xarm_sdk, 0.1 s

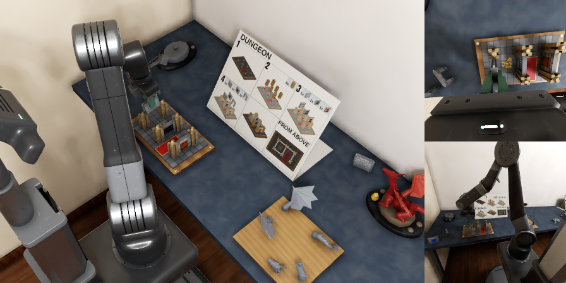R 357 342 111, 14 0 -99, -2 -100 0, 10. Base. Camera -191 -606 1271, 40 47 -79, 75 -66 -1
arm.set_servo_cartesian([357.2, 341.6, 110.8, 179.9, -7.9, -0.9])
arm.set_gripper_position(78)
base.move(0.0, 0.0, 0.0)

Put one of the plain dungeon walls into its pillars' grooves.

arm.set_servo_cartesian([357.9, 341.1, 107.3, 180.0, -6.1, -0.9])
arm.set_gripper_position(1)
base.move(0.1, -0.2, 0.0)
